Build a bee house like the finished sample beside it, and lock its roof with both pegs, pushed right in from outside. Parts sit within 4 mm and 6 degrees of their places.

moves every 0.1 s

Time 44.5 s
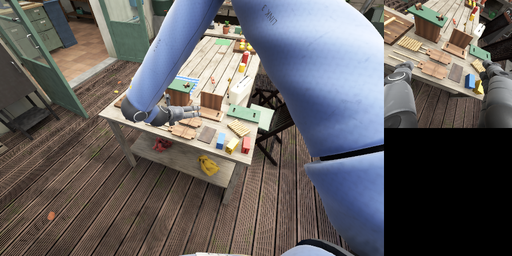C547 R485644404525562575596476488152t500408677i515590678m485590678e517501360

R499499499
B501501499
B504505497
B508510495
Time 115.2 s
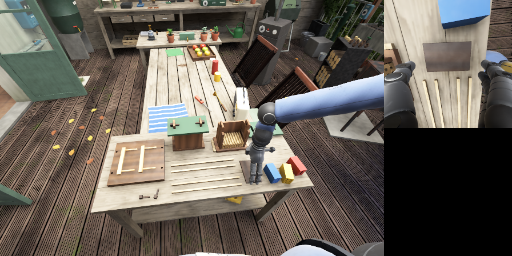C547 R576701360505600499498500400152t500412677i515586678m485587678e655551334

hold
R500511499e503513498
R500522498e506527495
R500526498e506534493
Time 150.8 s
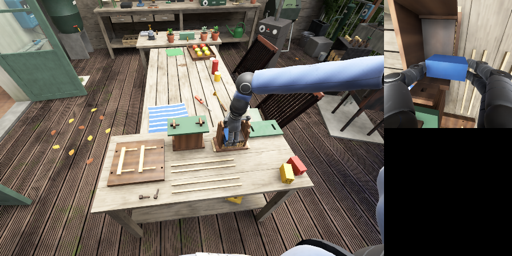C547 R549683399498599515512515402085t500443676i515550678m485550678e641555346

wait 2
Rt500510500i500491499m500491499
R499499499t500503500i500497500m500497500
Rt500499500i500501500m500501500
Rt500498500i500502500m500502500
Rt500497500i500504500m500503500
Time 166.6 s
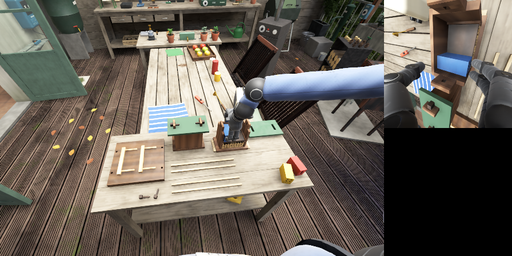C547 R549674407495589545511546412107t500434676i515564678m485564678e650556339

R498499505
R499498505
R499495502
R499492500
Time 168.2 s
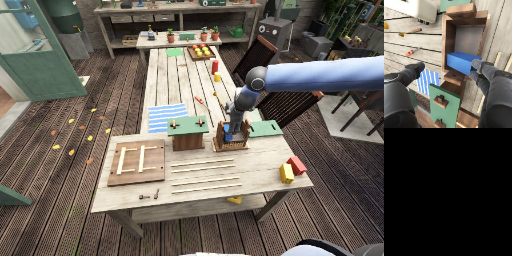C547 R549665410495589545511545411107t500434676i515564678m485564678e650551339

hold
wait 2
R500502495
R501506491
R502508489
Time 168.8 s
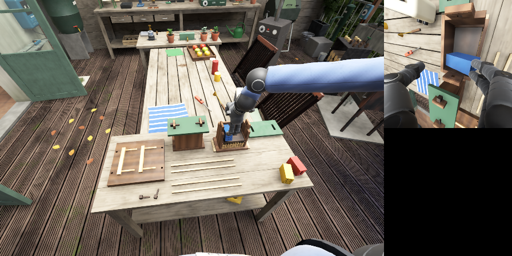C547 R549666409495589545511545412106t500434676i515562678m485562678e651552338

R501508489i500501500m500501500
R501508489m500502500
R500509489i500502500
R500508489
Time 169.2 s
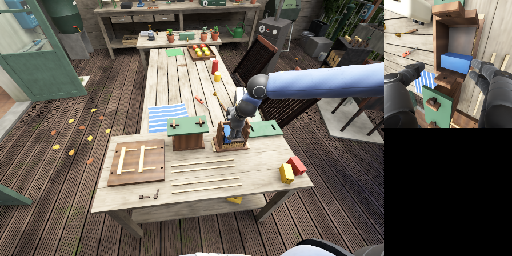C547 R550670405495589545511546412107t500434676i515563678m485563678e652554337

R500506490
R501503494
hold
hold
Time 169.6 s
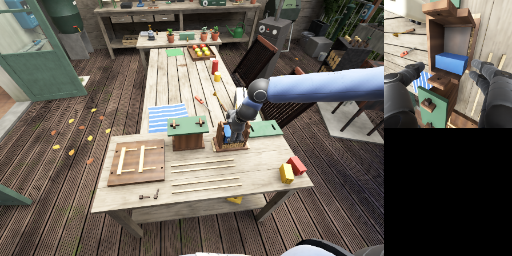C547 R551672402495589545511546412107t500434676i515564678m485564678e653556336

hold
hold
R499493495501493496500t500510500i500492500m500492500
R500488491502485491500t500513500i500488500m500488500e502492497
R501484487503476485500t500512500i500488500m500488500e501485500
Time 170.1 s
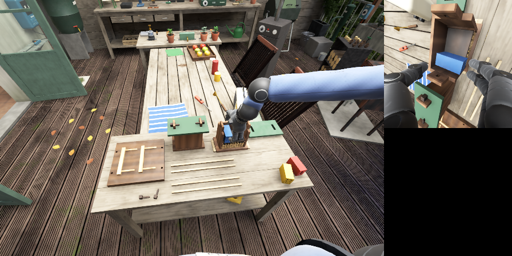C547 R551669400495589546527546415089t500444677i515555678m485555678e653554336

R501483484503468480500i500488500m500488500
R501484481504463477500t500503500i500488500m500488500
R502488480505461475500t500503500i500488500m500488500
R502492479505460474500t500509500i500495500m500495500e501492500
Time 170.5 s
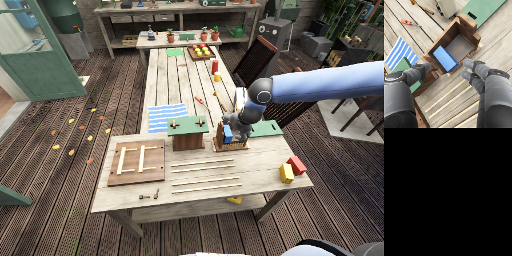C547 R552664393499586551579532448071t500449677i515542678m485542678e653548336

R502496479505460473500t500512500i500495500m500495500
R502498479505460472500t500502500i500499500m500499500
R502504480505463472500t500502499i500494499m500494499
R501520484504470477500t500503500i500497500m500497500e497511504
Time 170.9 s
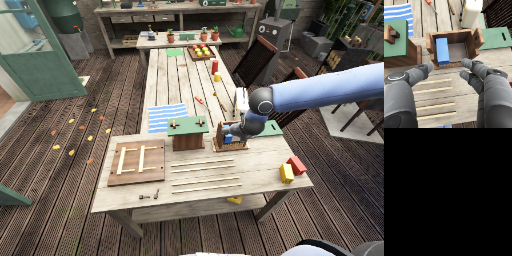C547 R553665385502582557600498500061t500455676i515538678m485538678e652547337

R500538488502478483500t500506500i500497500m500497500
R499545498501488491500t500510499i500495499m500495499
R497540506t500501500i500499500m500499500
R495527511t500500501i500501500m500501500
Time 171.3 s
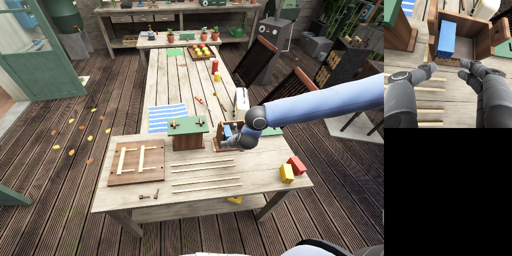C547 R553683386503581558598486516051t500462676i515535677m485535678e650557339

R493513512t500498501
R494504508
hold
hold
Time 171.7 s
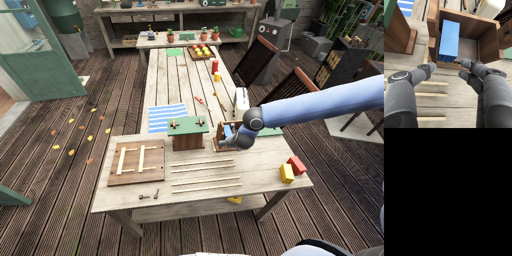C547 R552685389502581558598486515054t500461677i515537678m485537678e648560340

hold
hold
hold
hold
R499497504
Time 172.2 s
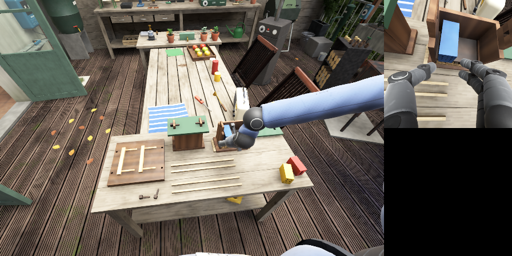C547 R552685389502581558598487515054t500461677i515537678m485537678e649560340

R500497508e501495499
R501497509e501496497
R502497508500499499500
R504498506500498499500
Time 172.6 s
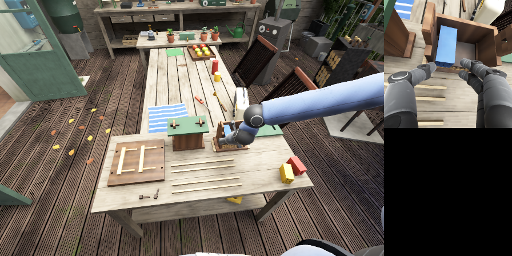C547 R553684393502581558598486516054t500461677i515537678m485537678e649558340

R505498503501496500500
R506498503501496500500
R507499504500495500500
R506499505500495500500
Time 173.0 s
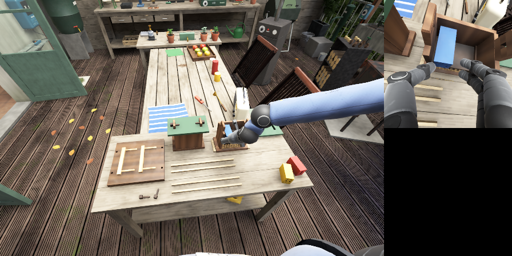C547 R555684395498581558596486523055t500459677i515537678m485537678e654558335

R506499506500495500500
R506499505500494500500
R506498504501494500500
R507498505501494500500
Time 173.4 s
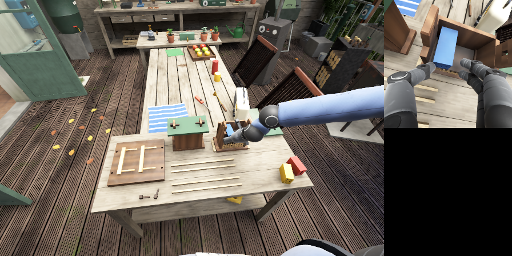C547 R558684397493581558594486531055t500459677i515537678m485537678e660558329

R506498505500494500500t500503499
R503498503
hold
hold
Rt500504500
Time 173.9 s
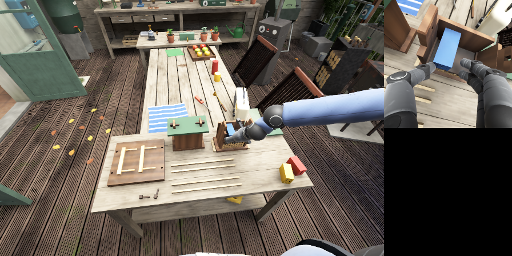C547 R559684398490582557592486536055t500460676i515537678m485537678e662558326

hold
hold
R499498497501503500500t500504500
R498498493501506500500
R496498492500509500500
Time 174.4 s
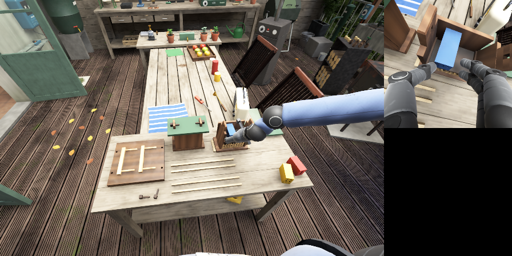C547 R559684397492581558594486532052t500462677i515537678m485537678e662558326

R496499491499511500500
R496499492498513500500t500498500
R497499493498515500500e475497526
R496498493499516500500e471496530
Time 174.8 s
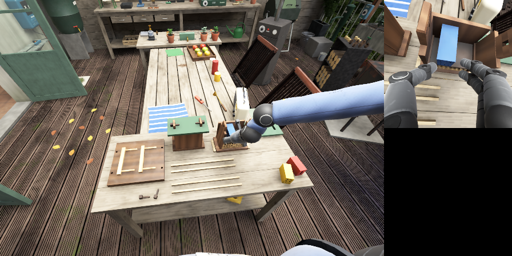C547 R558684394502582557598487516053t500462677i515537678m485537678e654558334

R497498494499516499500
R497498494499516499500t500499500
R497498494500516498500
R497499494501516498500
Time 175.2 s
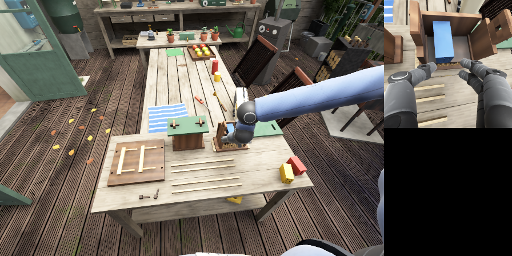C547 R558684392514583555599487494054t500461677i515537678m485537678e641557346

R496499494501516498500
R497499494501515499500e459491528
R497498495502513499500e458483526
R499497497501508498500e472487517
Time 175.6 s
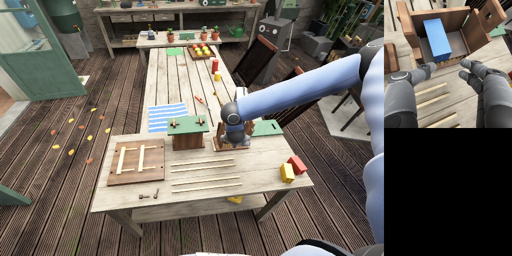C547 R558684390525581552596487474054t500461677i515537678m485537678e625553357

hold
R500500498500501499500
hold
hold
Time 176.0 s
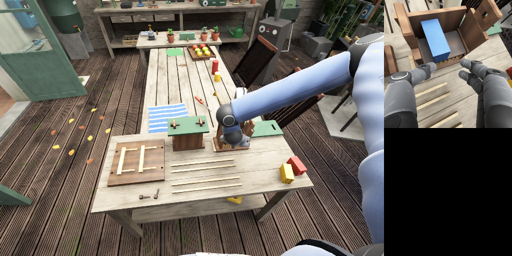C547 R558684390528581552595486471054t500461677i515537678m485537678e621553359

hold
hold
R499498498
hold
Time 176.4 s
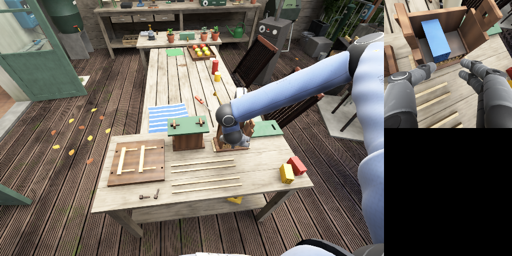C547 R558684389528581552595486471054t500461677i515537678m485537678e621553359

hold
R499498498
hold
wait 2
R501498501
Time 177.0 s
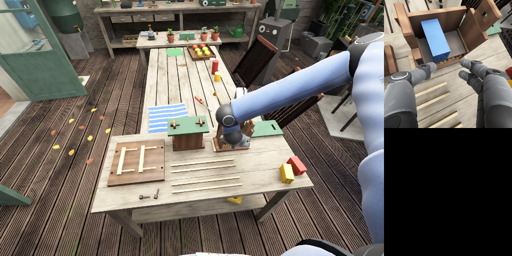C547 R558684389528581552595486471054t500461677i515537678m485537678e621553359

R503498503
R503499504
R502499504
R503498502
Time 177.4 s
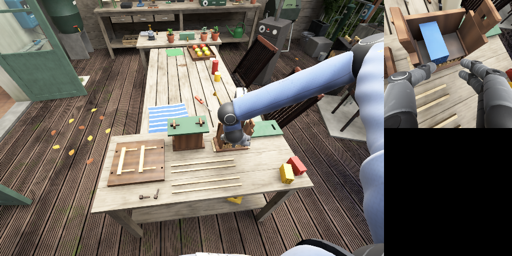C547 R559684391528581552595486471054t500461676i515537678m485537678e623553358

R505498501
R507498501
R508499501
R508498500
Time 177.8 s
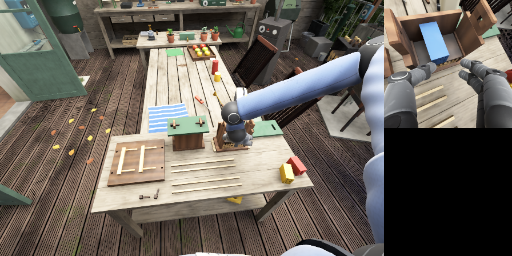C547 R562684392528581552595486471054t500461676i515537678m485537678e627552356

R508498500
R507498501
R507499501
R507499501
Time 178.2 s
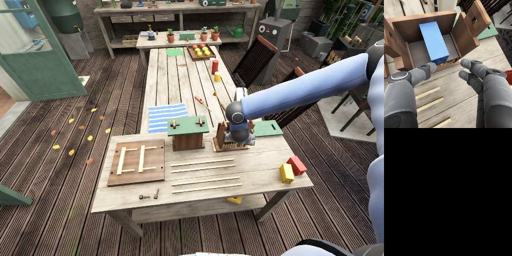C547 R566684392528581552595486471054t500461676i515537678m485537678e630552354

R508498500
R508498501
R508499501
R507499501
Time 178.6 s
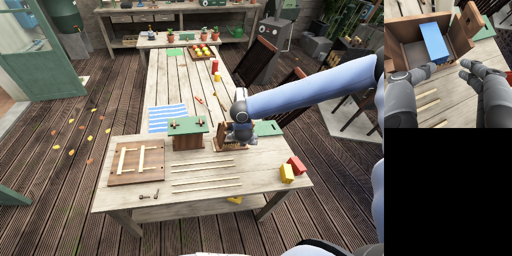C547 R569684393527581552595486471054t500461676i515537678m485537678e634552351

R507499500
R508499500
R507499501
R505498501
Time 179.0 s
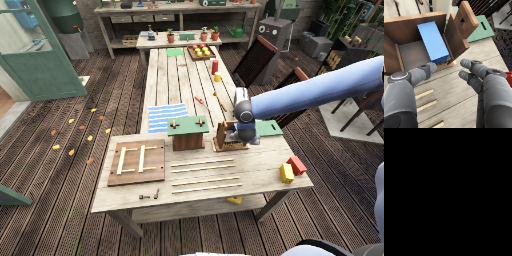C547 R572684393527581552595486472053t500461676i515537678m485537678e638552349

Rt500499501
hold
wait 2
R499500498t500489500i500509500m500509500e499499502
R498500495t500478500i500517500m500517500
